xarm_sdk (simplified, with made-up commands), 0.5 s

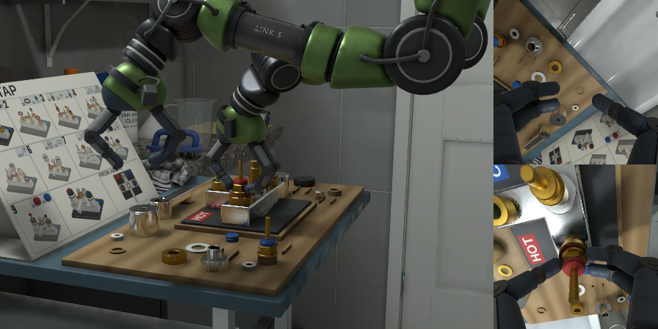R 474 72 81, -2 -1 -100, -99 13 2, 28, tips 0 -24 129, 12 20 130, -12 21 130. L 549 304 163, 0 0 -100, 77 64 0, 38, tips 0 28 129, 12 -27 131, -12 -27 131. Base. Camera 52 1174 379, 34 -92 -21, -94 -35 0
right.set_servo_cartesian([474.1, 71.9, 81.4, 179.1, -0.6, -97.3])
right.set_gripper_position(188)
right.move_thumb(0.0, -24.4, 129.0)
right.move_index(11.5, 20.2, 130.4)
right.move_middle(-11.5, 21.2, 130.3)
left.set_servo_cartesian([548.9, 303.9, 163.4, -179.8, -0.2, 130.1])
left.set_gripper_position(255)
left.move_thumb(0.0, 28.2, 129.3)
left.move_index(11.5, -26.8, 130.6)
left.move_middle(-11.5, -26.6, 130.5)
base.move(0.0, 0.0, 0.0)

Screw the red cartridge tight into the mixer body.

right.set_servo_cartesian([475.5, 71.3, 82.0, 180.1, 0.1, -74.8])
right.set_gripper_position(129)
right.move_thumb(0.0, -19.6, 127.4)
right.move_index(11.5, 16.4, 129.3)
right.move_middle(-11.5, 17.5, 129.3)
left.set_servo_cartesian([549.0, 303.4, 163.5, -179.8, -0.2, 130.1])
left.set_gripper_position(256)
left.move_thumb(0.0, 28.3, 129.2)
left.move_index(11.5, -26.6, 130.5)
left.move_middle(-11.5, -27.3, 130.4)
base.move(-0.1, -0.1, 0.0)
